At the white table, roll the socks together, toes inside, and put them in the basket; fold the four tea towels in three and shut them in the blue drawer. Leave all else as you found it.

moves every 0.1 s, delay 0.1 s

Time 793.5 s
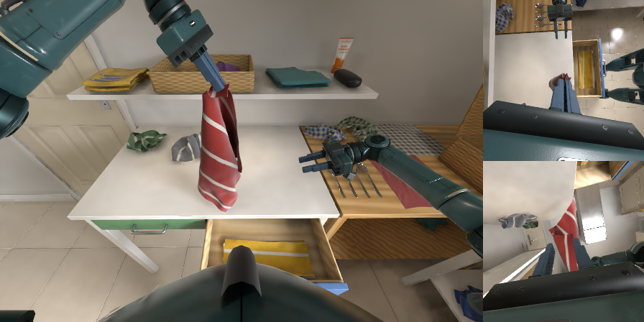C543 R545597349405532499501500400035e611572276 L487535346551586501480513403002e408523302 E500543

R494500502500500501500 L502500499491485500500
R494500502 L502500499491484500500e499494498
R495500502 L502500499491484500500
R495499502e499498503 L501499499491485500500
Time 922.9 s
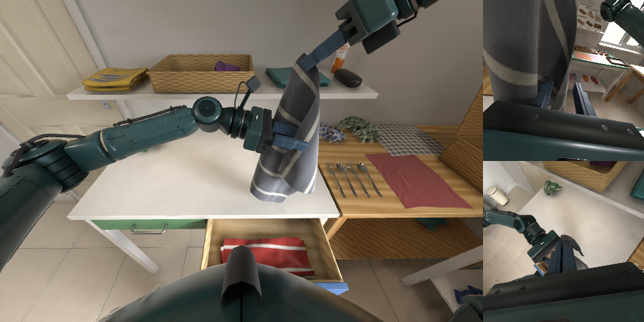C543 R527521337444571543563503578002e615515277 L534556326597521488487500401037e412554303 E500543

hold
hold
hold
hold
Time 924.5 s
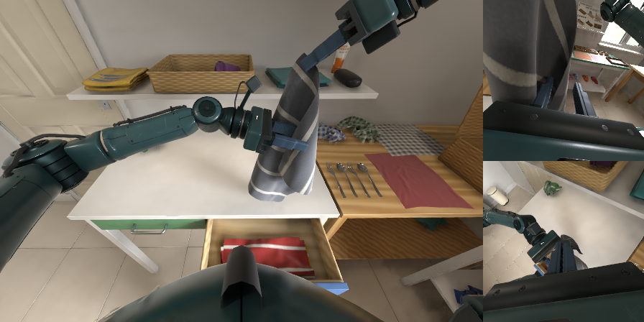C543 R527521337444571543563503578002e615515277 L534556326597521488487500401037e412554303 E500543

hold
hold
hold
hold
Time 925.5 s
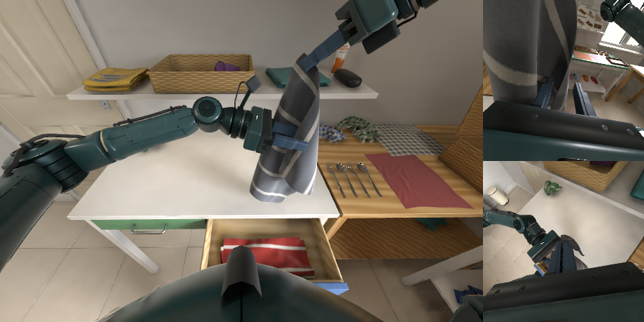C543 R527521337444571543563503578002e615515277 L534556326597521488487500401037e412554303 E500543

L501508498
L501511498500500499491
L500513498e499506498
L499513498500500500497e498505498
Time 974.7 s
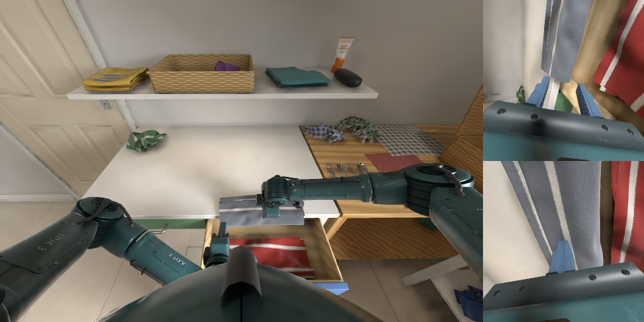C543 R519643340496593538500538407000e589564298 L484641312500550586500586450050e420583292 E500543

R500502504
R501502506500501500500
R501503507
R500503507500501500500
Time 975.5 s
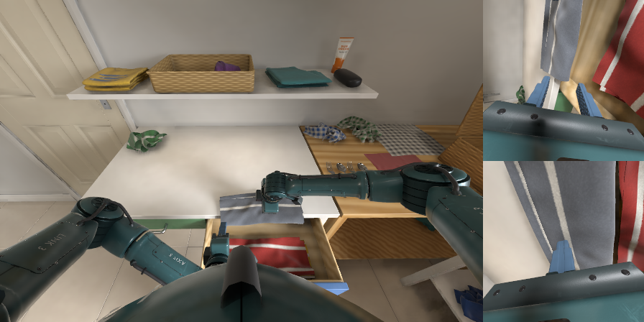C543 R519643344496593537498537407000e587564299 L484641312500550586500586450050e420583292 E500543

hold
R501504502
hold
hold
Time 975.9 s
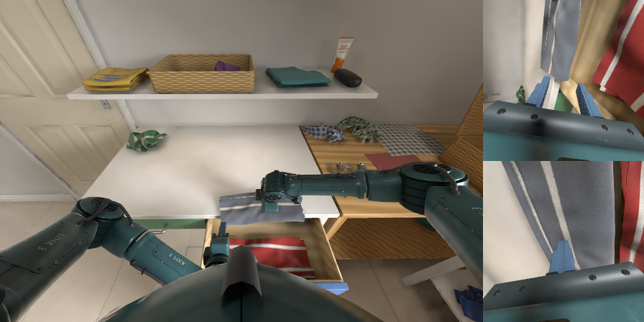C543 R519643344497593537498537407000e587564299 L484641312500550586500586450050e420583293 E500543

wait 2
L501501502500500500503
L502503504500499500510
L503506507
L503509509500500500508
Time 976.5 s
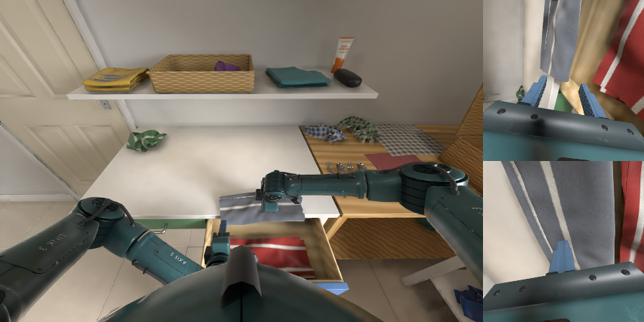C543 R519643344497593537498537407000e587564299 L485641313499550586501586450060e421584293 E500543

L503511511
L504511512
L503512513
L501512513
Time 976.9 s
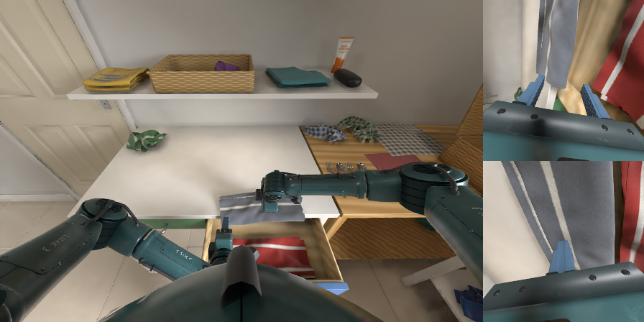C543 R519643344497593537498537407000e587564299 L486646318499550587501587450068e422584292 E500543

L500509514
L500505515
L499502517e502494505
L499501517
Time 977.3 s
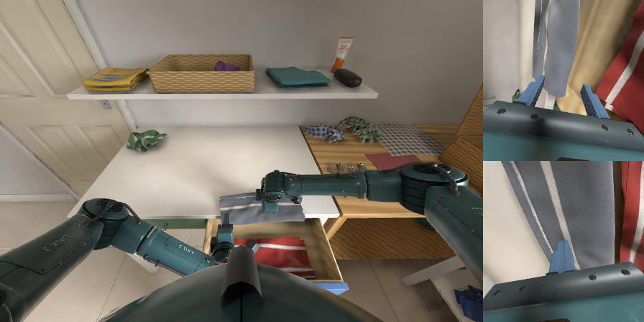C543 R519643344497593537498537407000e587564299 L486649324499550587501587450068e423584292 E500543

L500500517
L500500515
L500500512
L500501507
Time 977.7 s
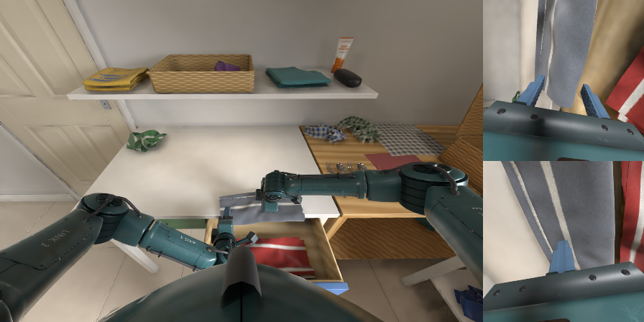C543 R519643344497593537498537407000e587564299 L486649330499550587501587450068e423582294 E500543

L500501503
L500500501
hold
hold
L500498499500500501493
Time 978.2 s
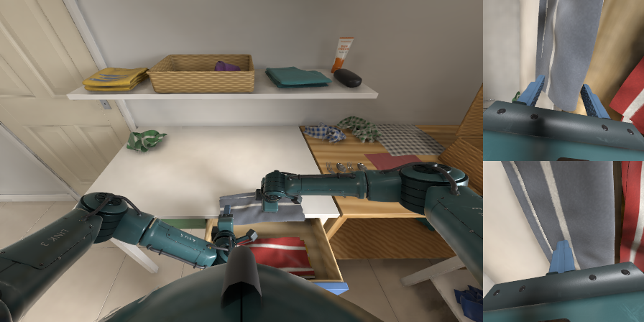C543 R519643344497593537498537407000e587564299 L486649332499550586501586450068e423582295 E500543

L500496498500500501488
L500496497
L500497496500499500495
L500497495
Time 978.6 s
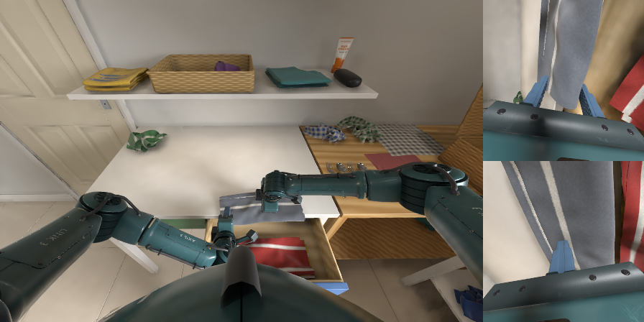C543 R519643344497593537498537407000e587564299 L486648331499550587500587450052e422581295 E500543

L501497495500500500495
L500497495
L500497495500500500493
L500497495
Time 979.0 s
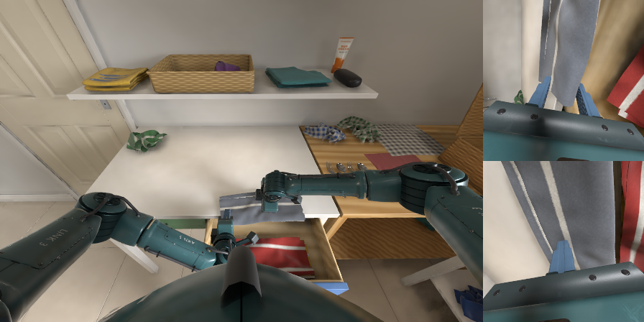C543 R519643344497593537498537407000e587564299 L486646328498550587500587450042e422582294 E500543

L500497496500500500493
L500497496
L500496496500500500490
L500496495
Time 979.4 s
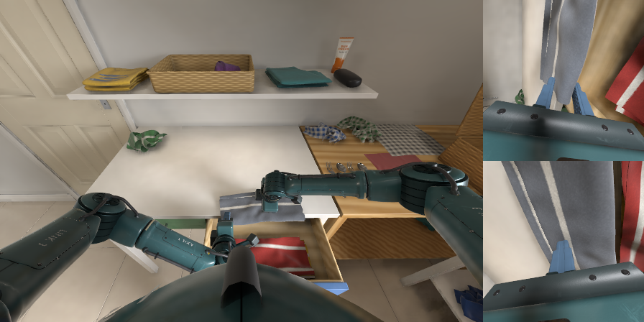C543 R519643344497593537498537407000e587564299 L486645326498550587500587450028e422582294 E500543

L500496496
hold
hold
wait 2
L500500500500500500492
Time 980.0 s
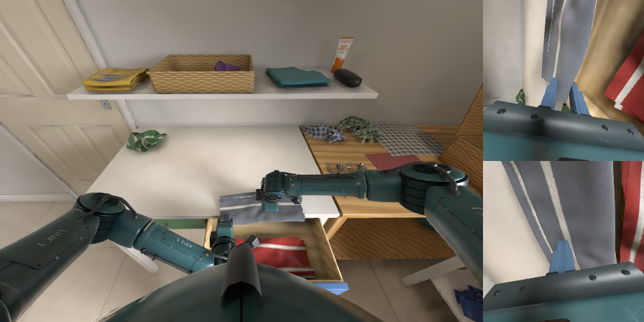C543 R519643344497593537498537407000e587564299 L486643325498550587500587450022e421582294 E500543

L500500500500500500490
L500501500
L500501500
hold
L501501499500501500490
L501501499500501499493
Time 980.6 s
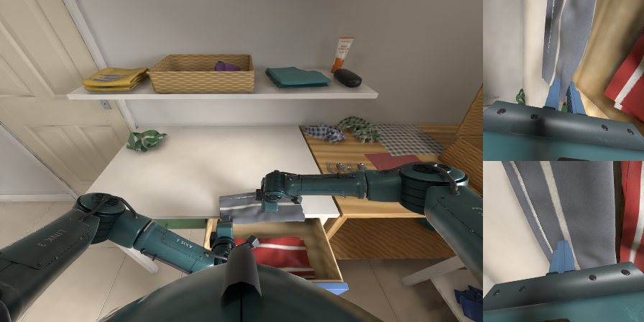C543 R519643344497593537498537407000e587564299 L486643325499550587500587450010e421582294 E500543

L500501500500500499495e501497502
Le502497502
hold
hold
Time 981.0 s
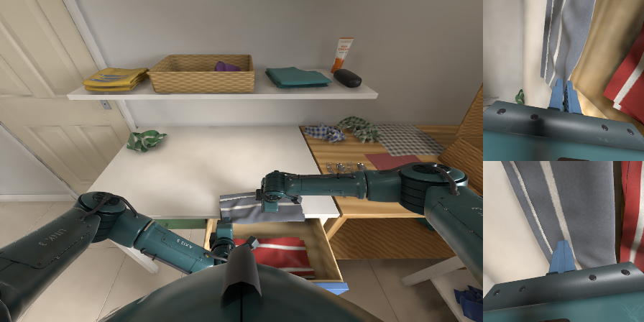C543 R519643344497593537497537407000e587564299 L486644324499550587501587450005e422581295 E500543

R502500499 L500500500500500500490
R503495498501499499500
R505488495504499499500
R508483492506498498510
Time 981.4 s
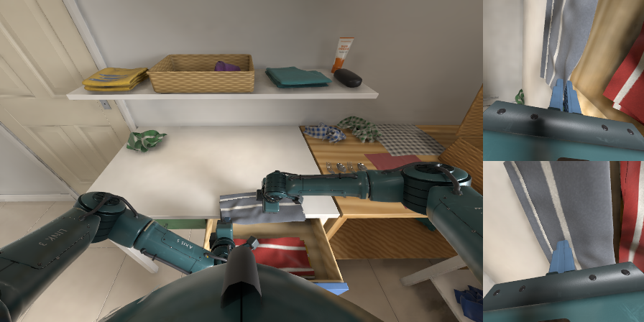C543 R520641343497592538499538408000e587564299 L486644324499550587501587450004e422581294 E500543

R514485487508499498509
R518489483510500499512
R520493481511500500500
R520493481512500500513
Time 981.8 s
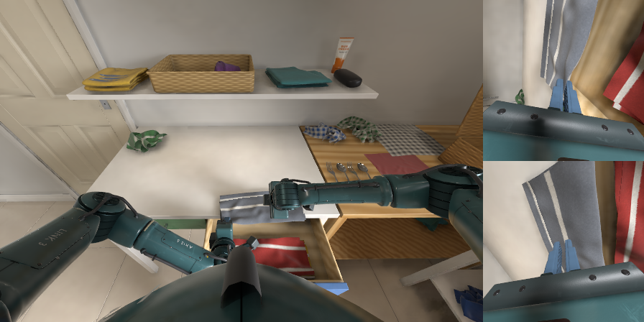C543 R526636337499587550500550413013e595562295 L486644324499550587501587450004e422581294 E500543

R520493481512500500500
R520493481511500499507
R520496482511501499500e517502484
R520500482512501499508
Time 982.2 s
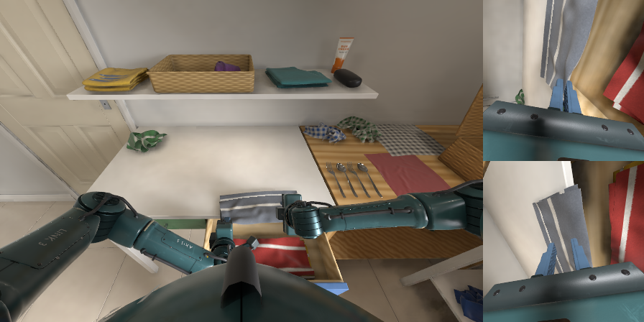C543 R535633330499577564500564423029e604563288 L486644324499550587501587450004e422581294 E500543

R519504481513500500500
R518507481513500500508
R518509482513500500500
R517510483514500500506
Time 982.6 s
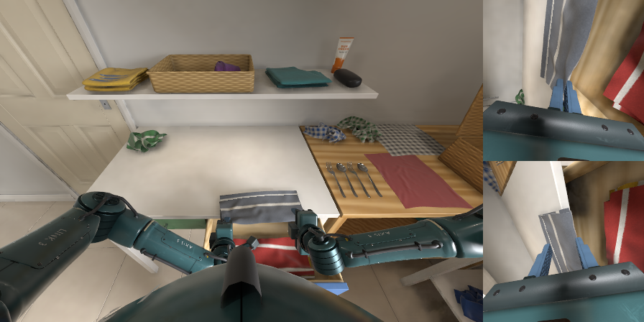C543 R543634322499564577500577436045e611566280 L486644324499550587501587450004e421581294 E500543

R516512485513500500500
R514514488510500500503
R510518496506500500500
R505522503e494509501
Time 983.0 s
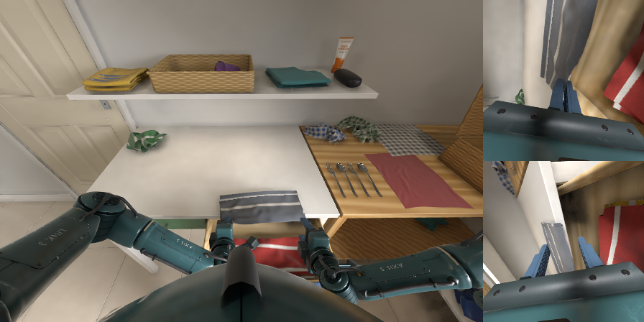C543 R549640316499551586500586449054e613571272 L486644324499550587501587450004e421581294 E500543

R501519505e493507505
R501512504
R500506502
hold
